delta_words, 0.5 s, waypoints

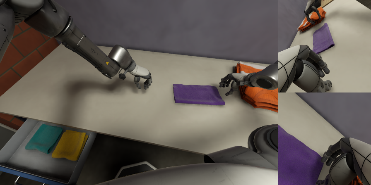R 499 527 430, 0 100 0, 5 0 100, 46, tips 14 20 134, 25 82 135, 6 82 135, -11 82 131. L 17 509 437, -2 100 -1, -99 -2 -15, 16, tips 16 -36 133, 24 -68 135, 6 -69 135, -11 -70 131. Base. Head -12 52. Camera 1438, 0 79 61, 100 0 0

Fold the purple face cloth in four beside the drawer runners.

R left 3 up 1 tipaway 0 close 1t500501500i500499500m500499500r500499500 L left 2 away 1 tipaway 0 open 5t499504501i500498501m500500501r500499500 B500500500 E501500
